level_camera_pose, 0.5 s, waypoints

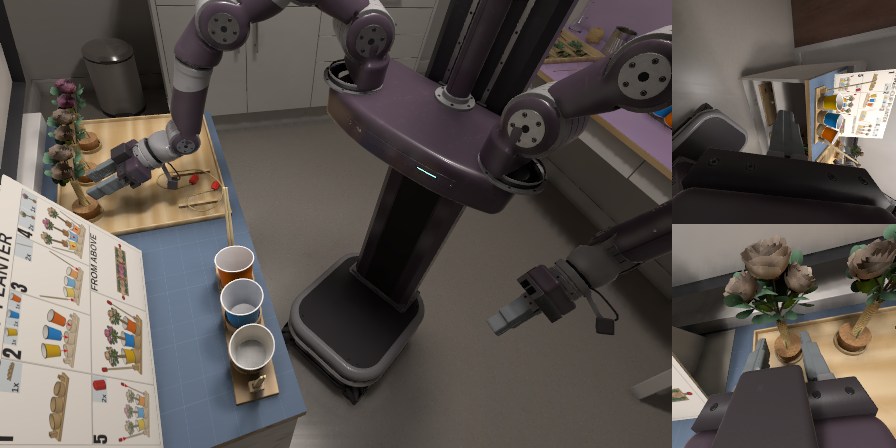R -435 666 631, -82 47 -33, -37 0 93, 46. L 376 581 315, -65 70 -29, -74 -67 4, 0. Base. Camera 762, 11 75 66, 99 -15 0
R391667408418547467463500593046 L594645329435570471426433504000 B500500500

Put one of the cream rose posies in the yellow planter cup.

R383668405418546468464501593046
